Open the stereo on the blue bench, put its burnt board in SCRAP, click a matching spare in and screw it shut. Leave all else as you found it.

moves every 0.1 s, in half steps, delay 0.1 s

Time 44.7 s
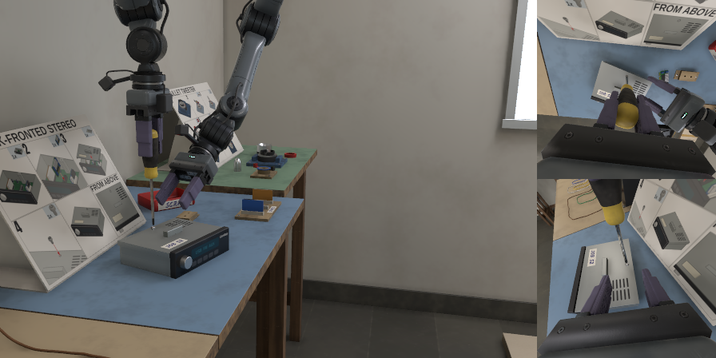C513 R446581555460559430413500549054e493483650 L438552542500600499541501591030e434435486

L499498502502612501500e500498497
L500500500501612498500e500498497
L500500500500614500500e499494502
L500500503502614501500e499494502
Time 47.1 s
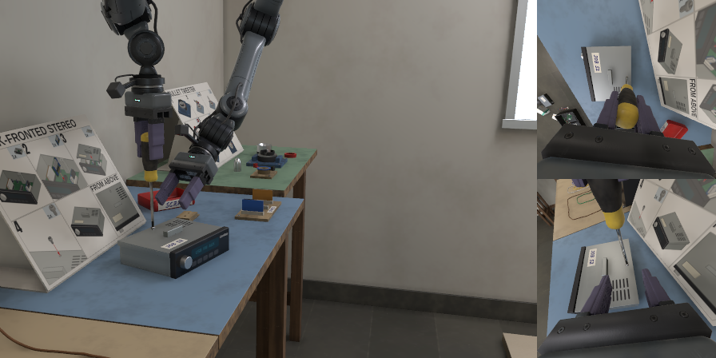C513 R445581555460559430413500549054e493483650 L438553542501600499418501558030e442458475

L502504501500386500500e501502496
L502504501500386500500e504504495
L502504501500384500500e501502496
L502504501500384500500e505508494
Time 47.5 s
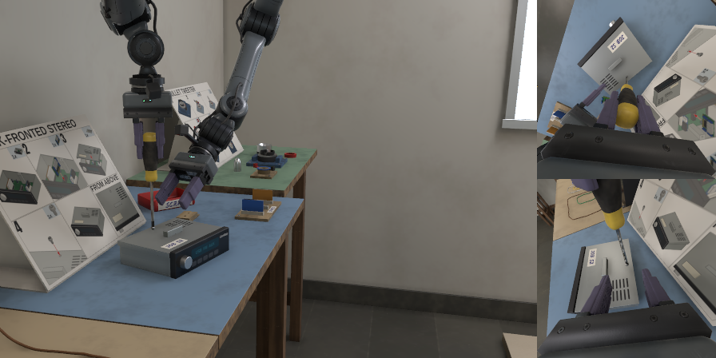C513 R445581555460559430413500549054e493483650 L438553542501600499403501474030e442458475

L502504501500386500500e504506495
L502504501502394501500e505506494
L502504501500434500500
L502504501500476500500
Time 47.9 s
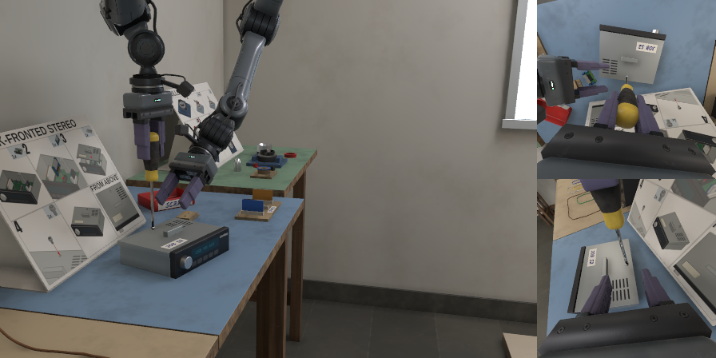C513 R445581555460559430413500549054e493483650 L438553542501600500451501413030e443459474

hold
hold
L500496500
L500488500500506500500e487478500
L500488500500548500500e477458508
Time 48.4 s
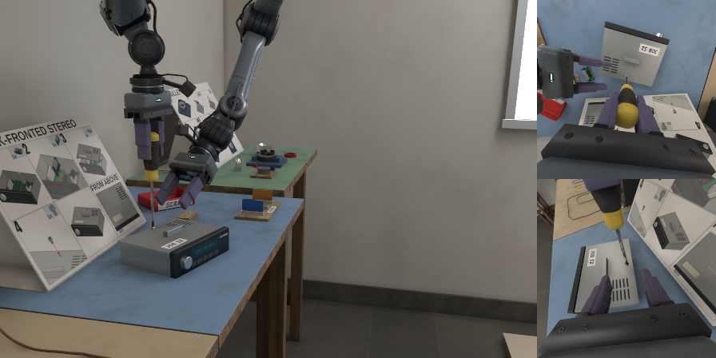C513 R446581555460559430413500549054e493483650 L438553542501600500455501411030e443460473

L500494500500592500500e479458512
L500498500501610498500
L500500500500612500500
L498500499500612500500
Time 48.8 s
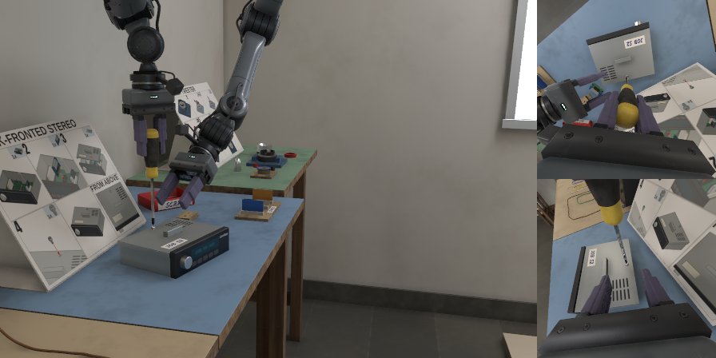C513 R446581555460559430413500549054e493483650 L439551543501600500413501451030e439452476

L500500500500614500500
L498500499500614500500
L500500500500612500500
L500498500500612500500e489462522
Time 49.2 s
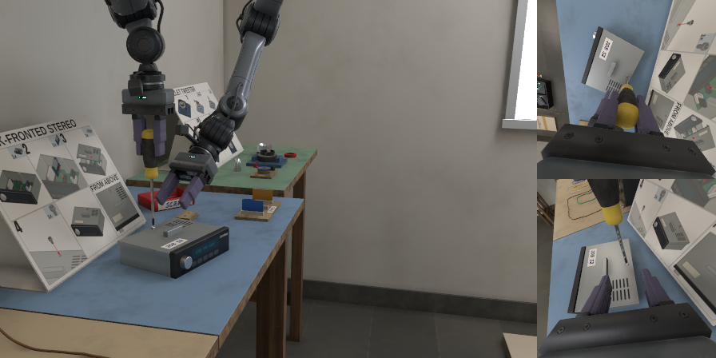C513 R446581555460559430413500549054e493483650 L438552542501600499406501535030e436445479

L500498500500612500500
L499498502501612498500
L500500500501614498500
L498500499502614501500e496480509
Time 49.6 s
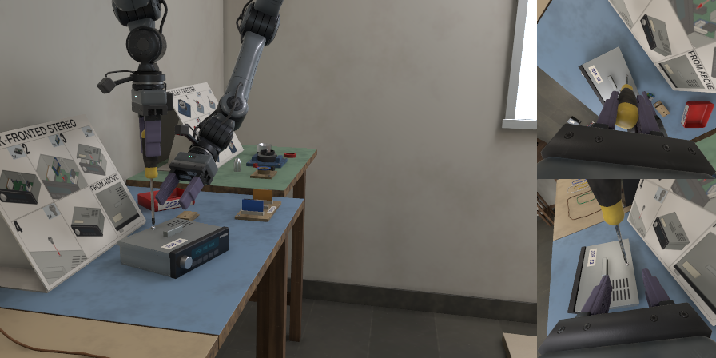C513 R446581555460559430413500549054e493483650 L438551542501600499467501594030e434438484

L500500500502612501500e499494502
L500500500500612500500e500498500
L499500502500614500500e499494502
L500500500500614500500e499494502
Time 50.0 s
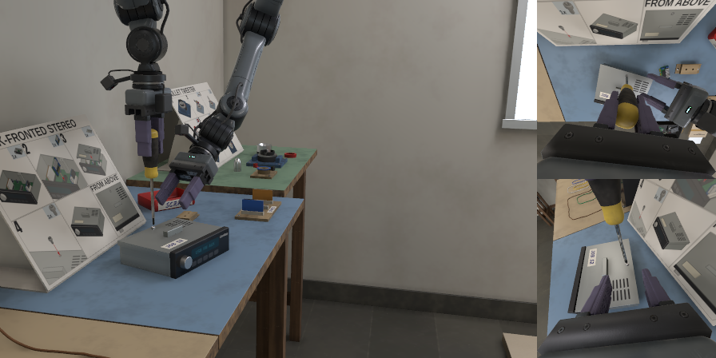C513 R446581555460559430413500549054e493483650 L438551542500600500551501586030e434435486

L502498501500614500500e499494502
L499498502500612500500e500500497
L499500502500612500500e499494502
L500502500501612498500e499492504
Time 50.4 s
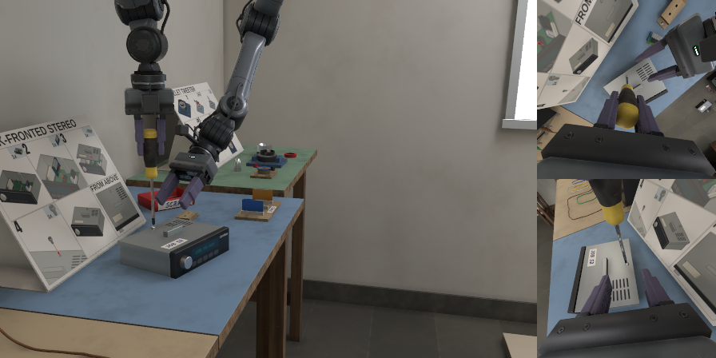C513 R446581555460559430413500549054e493483650 L438551543499600500599501516030e433434486

L500504500501606498500e500498503
L500510500500566500500e502512497
L500512500500514500500e503522492
L500508500500454500500
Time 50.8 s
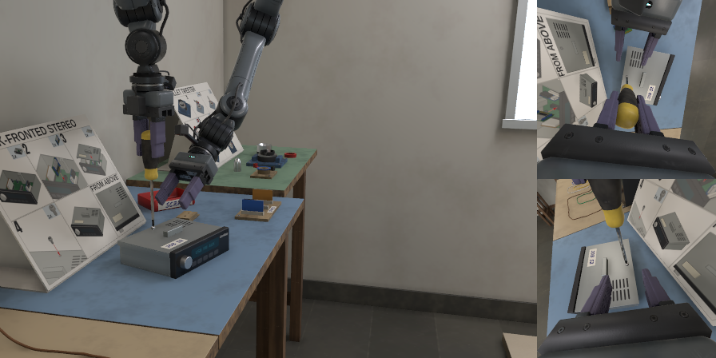C513 R445581555460558430413500549054e493483650 L438553543500600501585500447030e434434487

L501504498500408500500
L501504498500388500500
L501504498500386500500
L501504498500386500500
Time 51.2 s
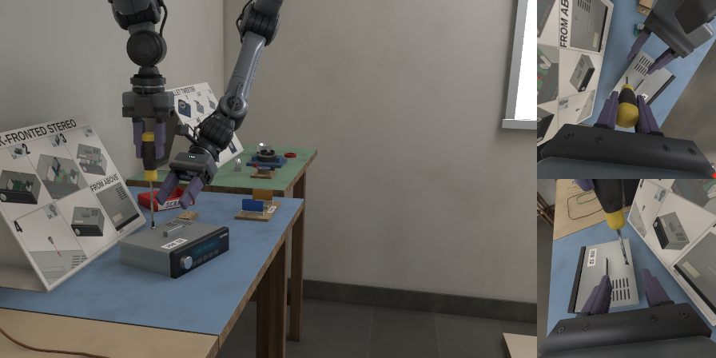C513 R445581555460559430413500549054e493483650 L438553543499600500600501501030e435441482

L501504498501384498500
L501504498501384498500e512532484
L503504500500384500500
L503504500500384500500
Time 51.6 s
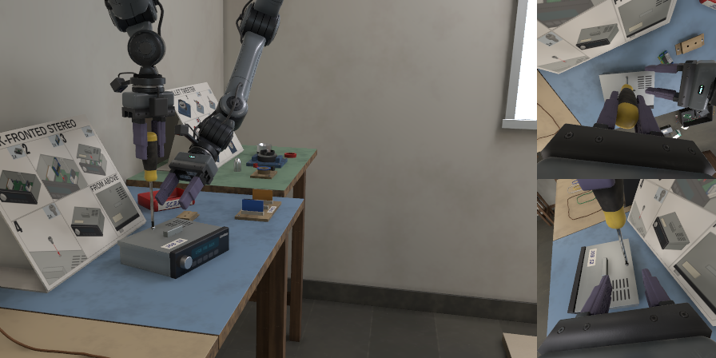C513 R445581555460559430413500549054e493483650 L438553542499600500563501577030e438449478

L501504498501384498500e515530486
L501504498501386498500
L502504501501386498500
L503504500500384500500e508516493
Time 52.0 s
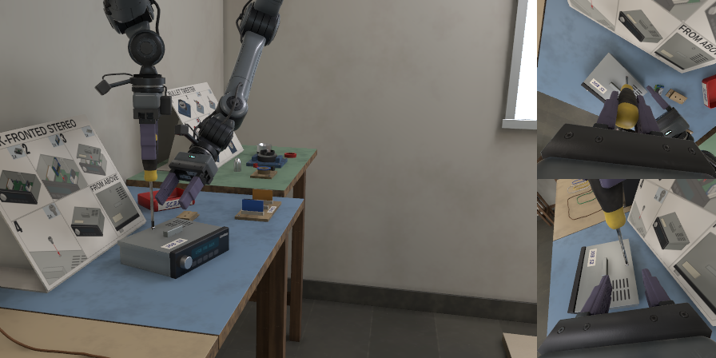C513 R445581555460558430413500549054e493483650 L438553542500600499481501598030e441455476

L503504500500384500500e502506497
L502504501501384498500e502504497
L502504501500384500500e500500497
L502504501500384500500e502504497
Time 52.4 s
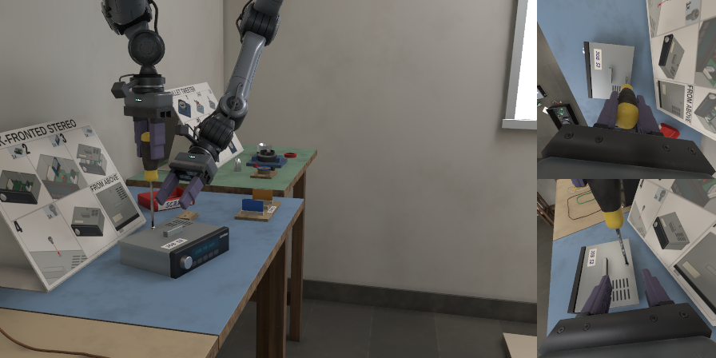C513 R445581555460559430413500549054e493483650 L438553542501600499412501548030e442458475

L502504501502386501500e501502496
L502504501502386501500e502504494
L500504500500384500500e502504494
L500504500500384500500e505508494
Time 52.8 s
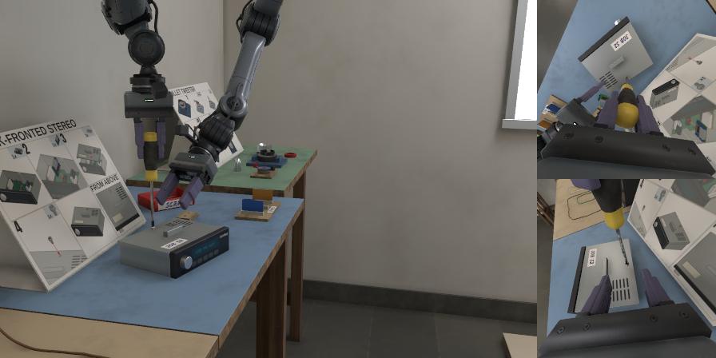C513 R446581555460558430413500549054e493483650 L438553542501600499407501464030e442458475

L500504500500392500500e502502494
L502504501502434501500
L502504501500476500500
hold
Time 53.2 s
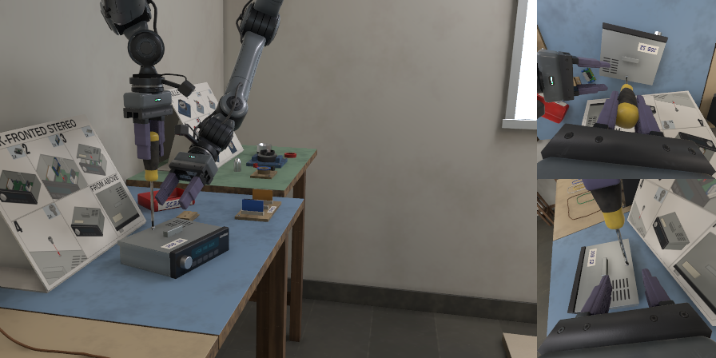C513 R445581555460559430413500549054e493483650 L438553542501600500453501412030e442459474

hold
L503498500
L503492500503506500500
L500490500501538498500e489480502
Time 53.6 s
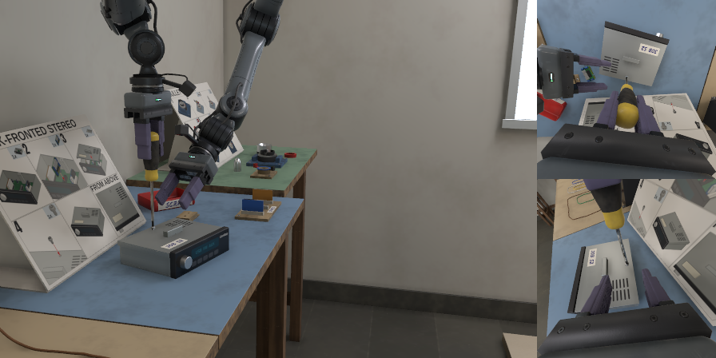C513 R446581555460559430413500549054e493483650 L438553543501600500455500411030e442459474

R500500500500502497468 L499492502500572500500e486472509
R497500500496514485500 L499492502500588500500e486470509
R497502498491530468500 L501486498500584500500e485468506
R496502495488544453500 L502468491502550501500
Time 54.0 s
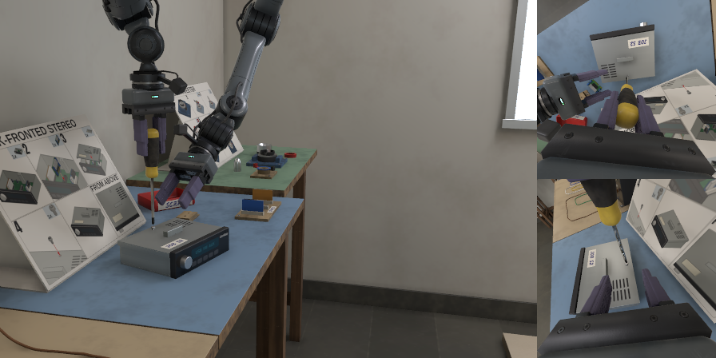C513 R445581555460560431416505553053e493483650 L439551543501600500419501441030e440454475

R496500495484558441500 L500458483506516502500
R496500495482568431500 L502476454515502504500
R496500495480574427500 L508498426525500506500
R496500492480578427500 L512512411528500509500
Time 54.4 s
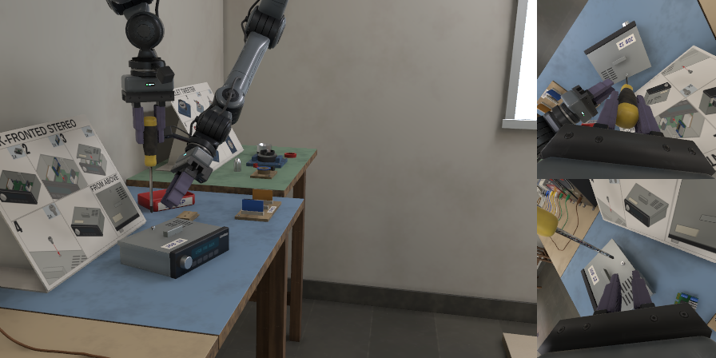C513 R445581554461570441456542579022e497485649 L439545538499600506408502461030e439449465

R498502493483582430500 L512516411528498509500e569496344
R496500495485586434500 L510518413531498508500e585490354
R498500493487588438500 L510518410531500508500
R498500493489590442500 L509516412530500510500
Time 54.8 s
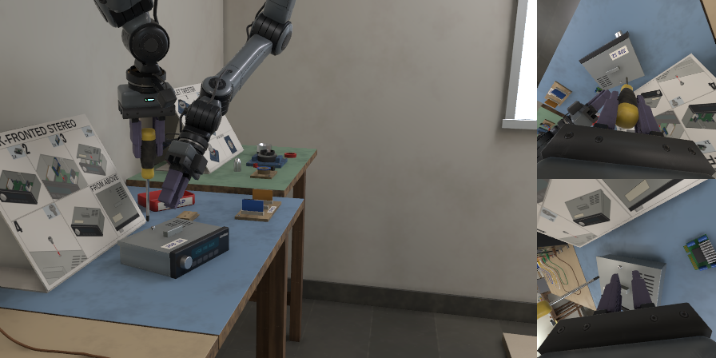C513 R444581553468582453536556574022e501489645 L442548518492596528408504461030e454448431

R496500495491594446500 L510516413530500510500
R495500496493596450500 L510518410531500508500
R496500495496598452500 L510518410531500508500
R496500495498600456500 L509514414528500509500
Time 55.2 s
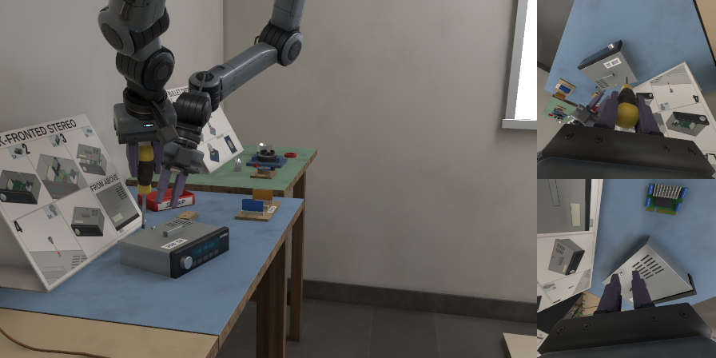C513 R443581551476591466592532522022e507496634 L444551499486586549408507462030e477444410

R496498495502602461500 L507514420526498509500e550482473
R497498498504604465500 L506512435522498507500
R496498495506604469500 L506508449516500505500
R496498495508604473500 L503506472
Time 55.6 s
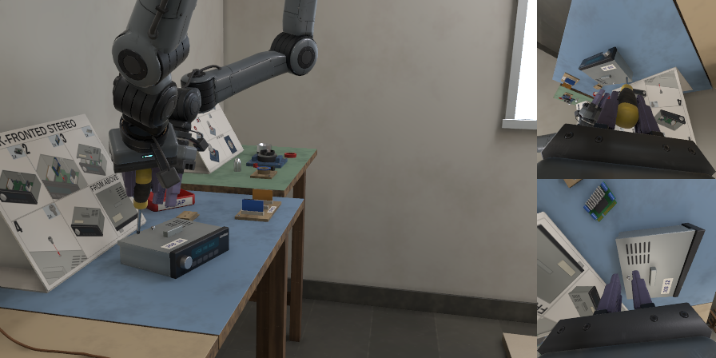C513 R443581551486597482585503447022e515501616 L446554482481574565407508463030e489441403

R495498494512604477500 L500502490502500501500
R491504488513598480500
R487512478511582486500
R481522468506548492500
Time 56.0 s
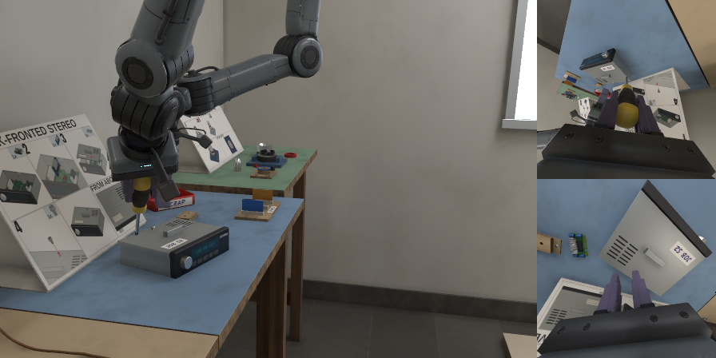C513 R442581549497600496522497403022e515502601 L446555478480571567407508464030e491441403

R480526467502516497500
R486516479
R495504494502500501500
hold
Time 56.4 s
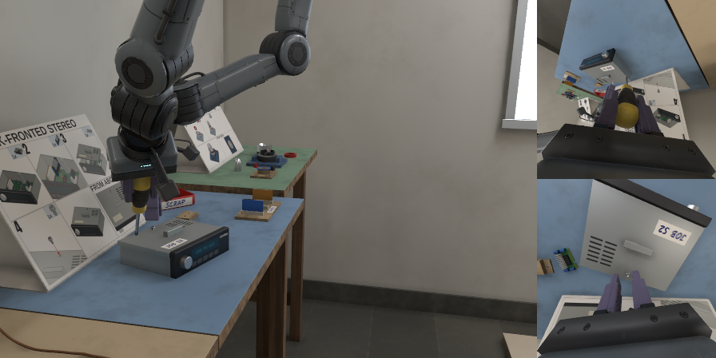C513 R438586543501600500500500400022e508501592 L446555478480571567407508464030e491441403

hold
R497514500499500502497
R499528502
R499526502
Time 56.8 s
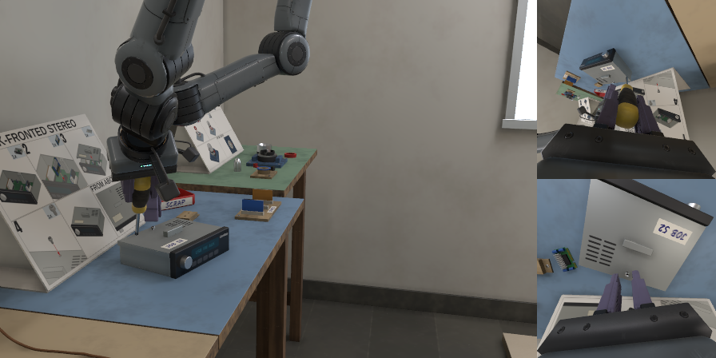C513 R438587543500600500500500400022e507501592 L446555478480571567407508464030e491441403

R499518502
R500510500
R501502498500500500481
R500500500
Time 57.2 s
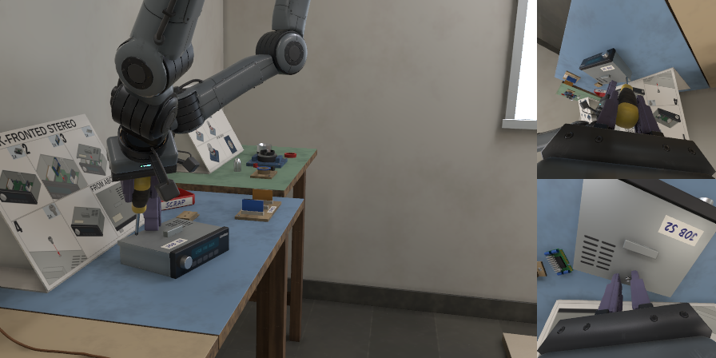C513 R438592543500600500500500400019e506500591 L446555478480571567407508464030e491441403

hold
hold
R500500503500492500500
R500500503500458500500
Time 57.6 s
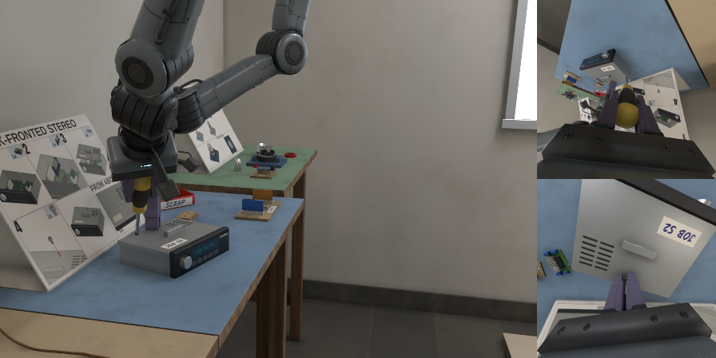C513 R438592543500600500500500400008e506500591 L447555478480571567407508464030e491441403

R499500502500422500500
R499500502502404501500
R500500503502400501500
R500500503502402501500
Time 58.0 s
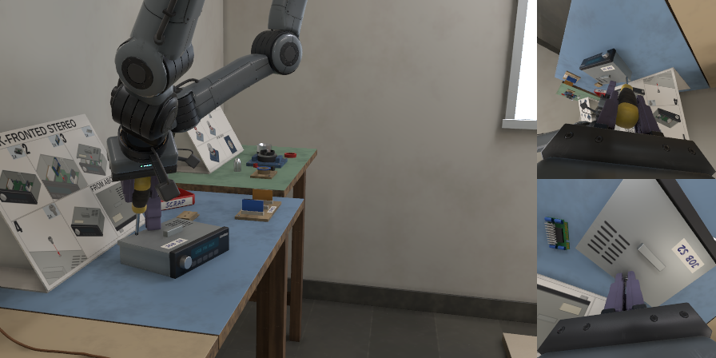C513 R438591543500600499548499412008e503500595 L446555478480571567407508464030e491441403

R500500503502402501500
R499500502502400501500
R499500502502400501500
R500500503502402501500
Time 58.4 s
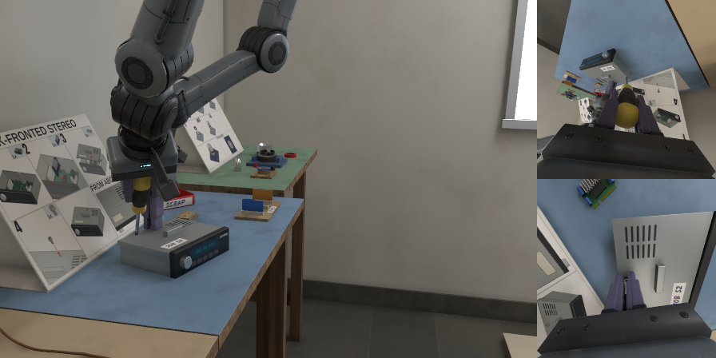C513 R438591543500600499595500469008e495498600 L446555478480571567407508464030e491441403

R500500503502400501500
R500500503502400501500
R502500501501402498500
R500500500501402498500
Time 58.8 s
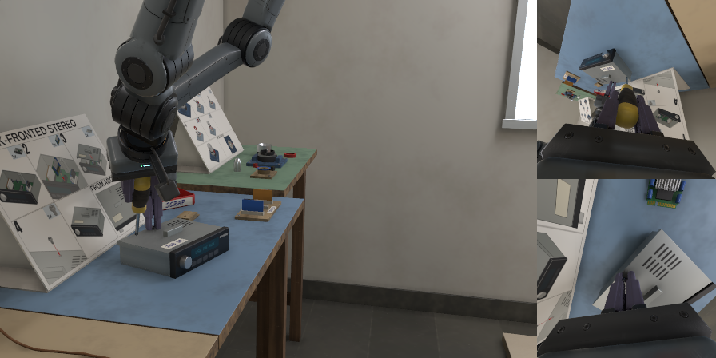C513 R438591543499600500590501543008e484494603 L446555478480571567407508464030e491441403

R500500500500402500500
R502500501500402500500
R502500501500402500500
R502500501500404500500
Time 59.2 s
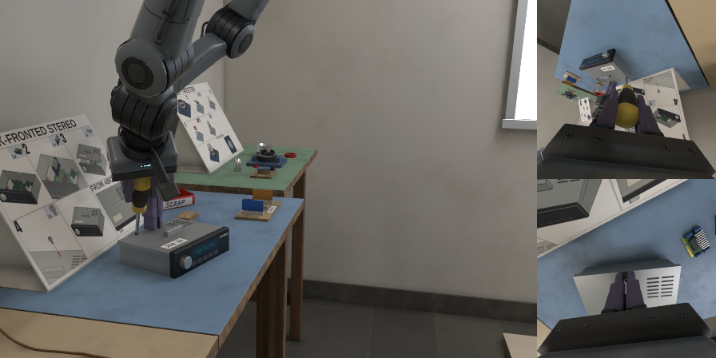C513 R438591543499600500535500594008e474489603 L446555478480571567407508464030e491441403

R502500501500404500500
R502500501501404498500
R500500503501402498500
R500500503500402500500
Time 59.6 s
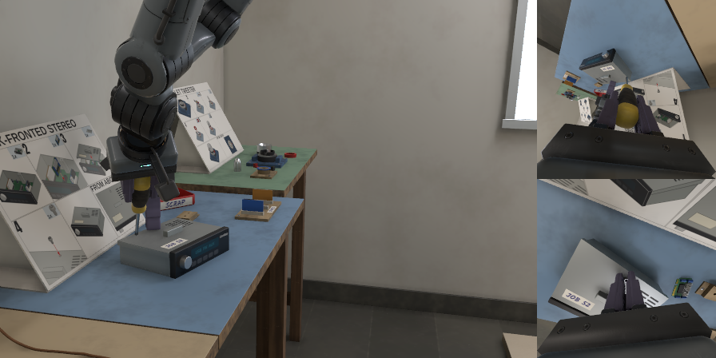C513 R438591543500600500462500592008e467483602 L446555478480571567407508464030e491441403

R500500503500404500500
R500498503500404500500
R500498503502410501500
R500494503502446501500 L500500503
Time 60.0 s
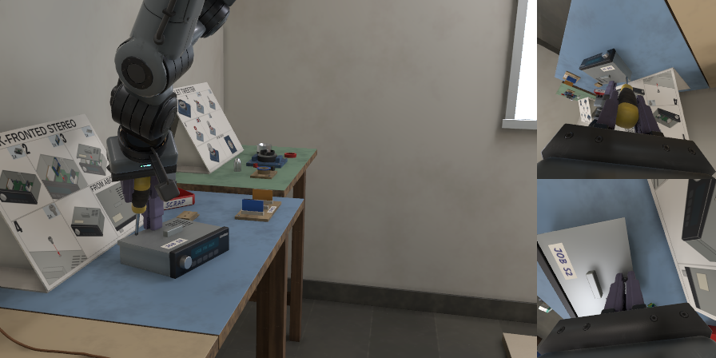C513 R438591543500600499409500541008e460477599 L446555478480571567407508464030e491441403

R500490503501482498500
R502492501
hold
hold
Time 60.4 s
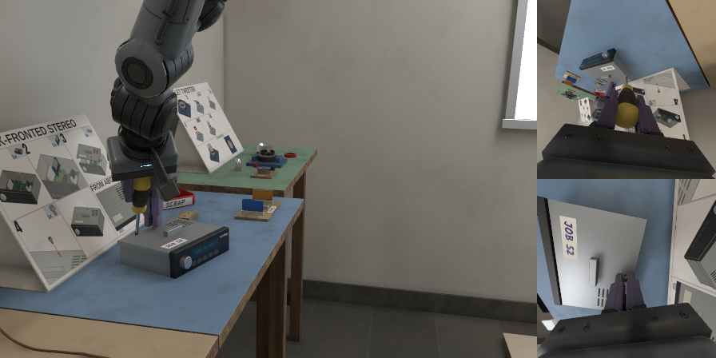C513 R438590543500600500401500517008e458474599 L446555478480571567407508464030e490441403

hold
R502480511
R506466529
R509478562
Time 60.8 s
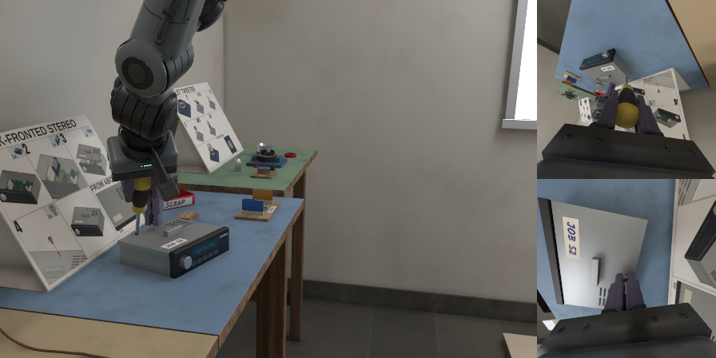C513 R439588544500600500401500517008e457474601 L447555478480571567407508464030e491441403

R516496585
R520504597
R517504598
R517504598
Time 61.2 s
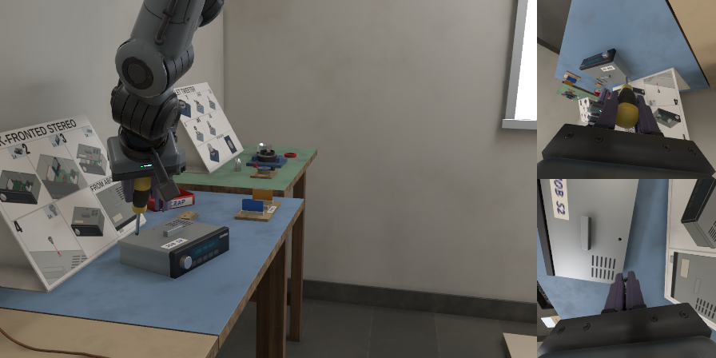C513 R441585561500600500401500517008e457471619 L447555478480571567407508464030e491441403

R520504597
R520506597
R518510593
R514524575
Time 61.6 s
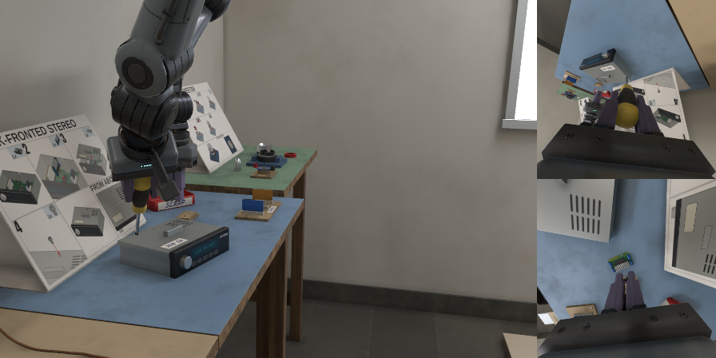C513 R445586583500600500401500517008e461467637 L447555478480571567407508464030e491441403

R509538554
R507544528
R503540512
R499524502
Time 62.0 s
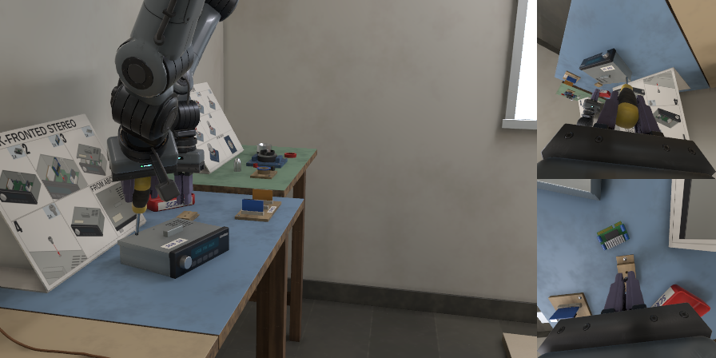C513 R448594596500600500401500517008e465468643 L446555478480571567407508464030e490441403

hold
hold
hold
R502506501
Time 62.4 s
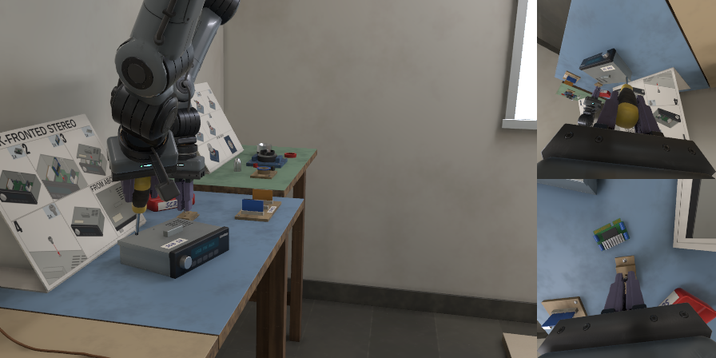C513 R448597596500600500401500517008e465469641 L446555478480571567407508464030e490441403

R500510503
R502512501
R500510500
R500506500
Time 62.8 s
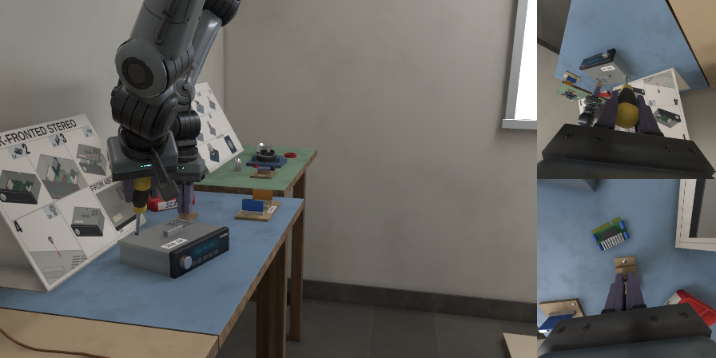C513 R448599596500600500401500517008e466470640 L446555478480571567407508464030e491441403

R500504500
hold
hold
hold
R500504500
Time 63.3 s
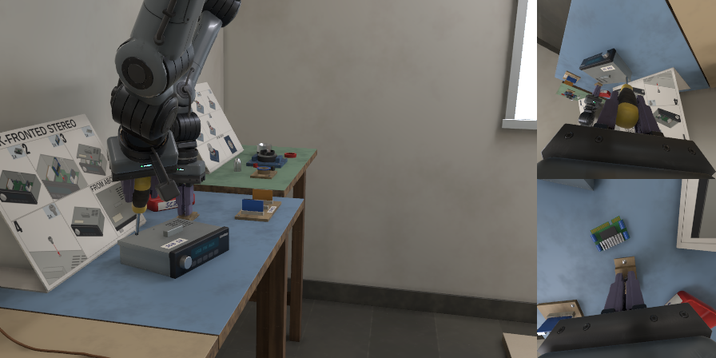C513 R448600596500600500401500517008e466471640 L446555478480571567407508464030e490441403

R500508500
hold
R500504500499500502512
hold
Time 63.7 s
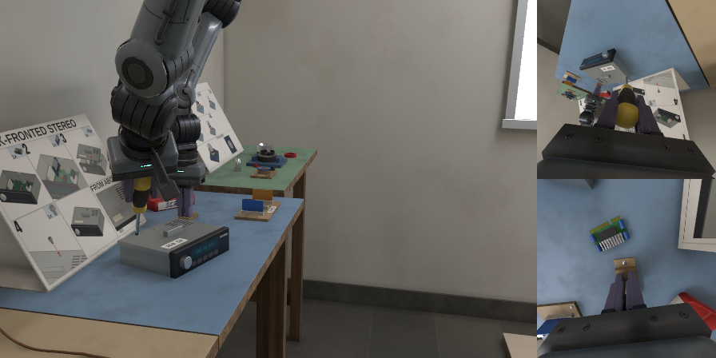C513 R448601596500600500401500517008e466472639 L446555478480571567407508464030e491441403

hold
hold
hold
hold
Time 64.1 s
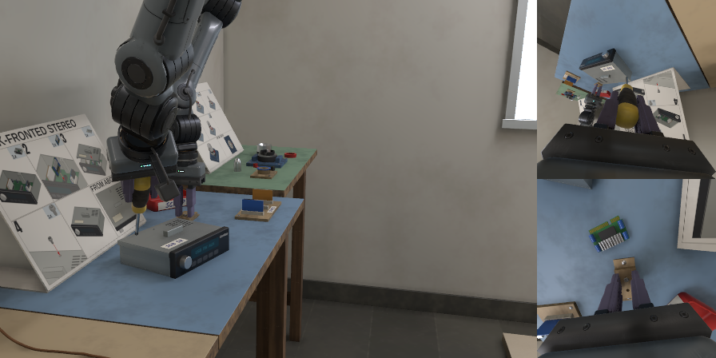C513 R448601596500600500401500517020e466472639 L446555478480571567407508464030e490441403

hold
hold
R500472497
R500442493497502500512
R500428470488506506500
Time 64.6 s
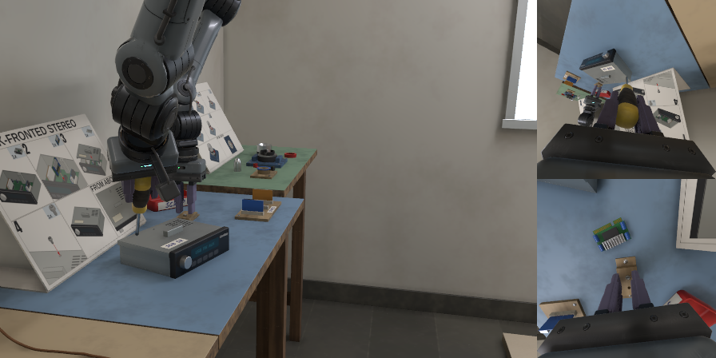C513 R448597596500600499402500517020e466470641 L447555478480571567407508464030e490441403

R503426440476510509500
R506444409463514512500
R503464392456516515500
R506472385454518518500
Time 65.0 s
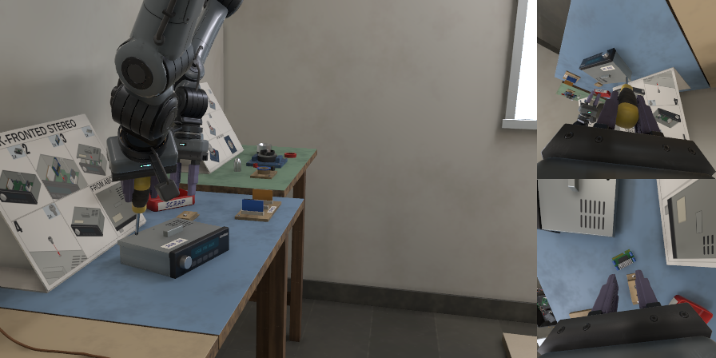C513 R449583581491597478404497526032e468465651 L446555478480571567407508464030e491441403

R504472381451520518500
R505472384451520518500
R504474385451518518500
R501486388455516516500
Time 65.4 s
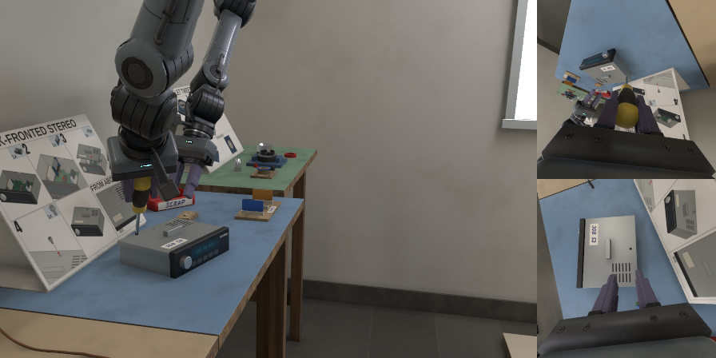C513 R450577555474582449409497541032e476471651 L446555478480571567407508464030e491441403

R495502396461516516500
R490520423474512511500
R491534456488504506500
R492524481
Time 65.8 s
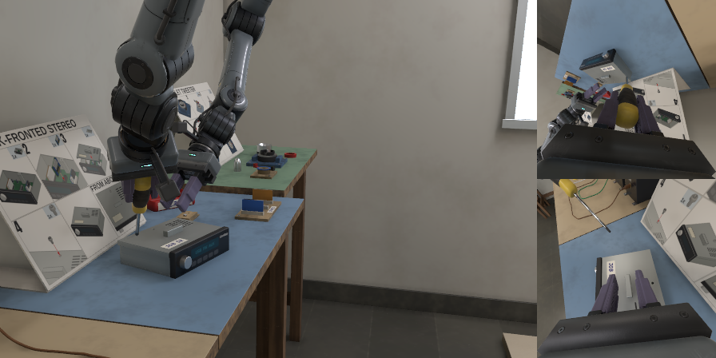C513 R449579536462565434413500550032e482483640 L447555478480571567407508464030e490441403

hold
hold
hold
hold
R500518500500502500496
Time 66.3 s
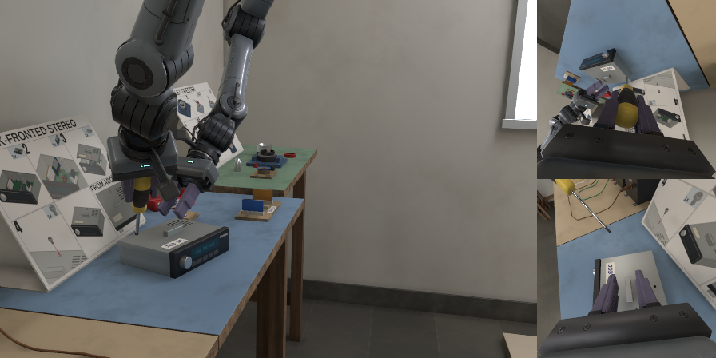C513 R448581534462564433413500550032e483486637 L446555478480571567407508464030e490441403

R500536500
R501536496500502500500
R498528499
R499516502
